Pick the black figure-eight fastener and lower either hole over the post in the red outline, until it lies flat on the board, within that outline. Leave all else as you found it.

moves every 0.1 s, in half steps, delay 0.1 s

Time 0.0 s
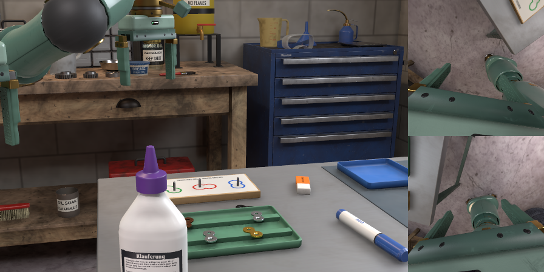C514 R427540392500600501432501427110e370488348 L472533498500600501432500426110e453502432

hold
Le490486497
L498498499e474462495
R498498501 Le461440498
L498498501e458434503
Le456438502
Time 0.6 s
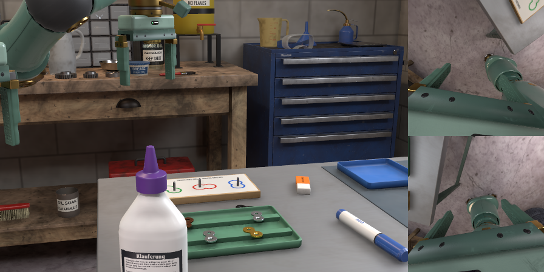C514 R427541392500600501432500427110e370488348 L472533498500600500432500426110e448494431

Le456436511
Le453432518
Le452432524
L498498499500500500460e451434528
L506502487500506500460e462458517
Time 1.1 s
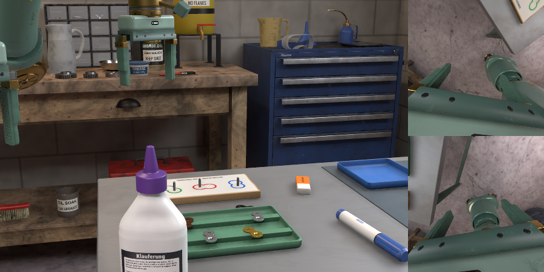C514 R427541392500600501432500427110e370488348 L472534498500600500432500426110e436476435

L516506473500512500460e477488500
L523512461500518500460e462468517
L527514454500520500467e455454527
L528510450501520498500e470470519
L533516439501524498500e486490506
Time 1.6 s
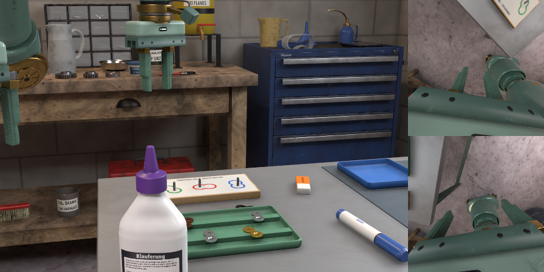C514 R427540392500600501432501427110e370488348 L477536489499600501423500437037e426466441

L544522425498530499500e499502498
L548524418498530499500e509512490
L548526418498530499500e514518485
L547526420498530499500e519522484
L548526418498530499500e523526484
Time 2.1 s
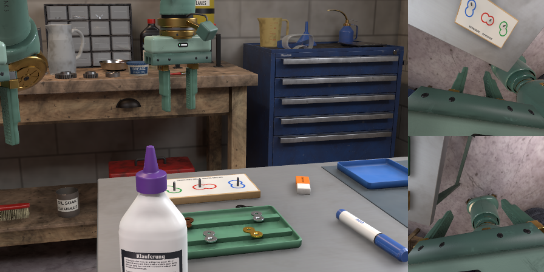C514 R427540392500600501432500427110e370488348 L490543468500600501408500460037e426467439

L550526418498530499500e527526487
L547524420498530499500
L550526418498532499500
L550526418498532499500
L547532420498530499500
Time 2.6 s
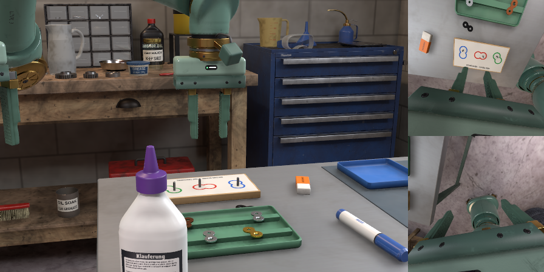C514 R427540392500600501432501427110e370488348 L504550445500600501401500489037e433475435

L545540425498530499500
L537548442498530499500
L525552461498530499500
L512544480498528499500
L504530495499522498500
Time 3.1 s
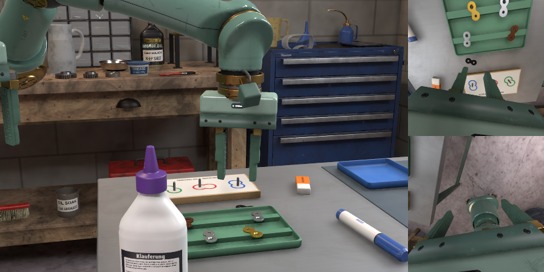C514 R427541392500600501432501427110e370488348 L514562428499600501402499517037e444486433

L501518502499512498500
hold
hold
hold
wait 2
L498496501
